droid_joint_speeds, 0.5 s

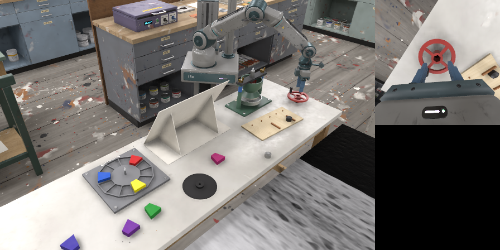R joints -59 51 24 83 -24 51 -5, 232 574 92, 1 0 -100, 100 9 1, 52. Torso joints 542. Base. Camera 1891 158 952, -81 -12 -58, -14 99 0

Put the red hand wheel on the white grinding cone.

[-0.05, 0.17, -0.07, -0.01, -0.05, -0.16, 0.06, 0.53, 0.000, 0.000, 0.000, 0.000]
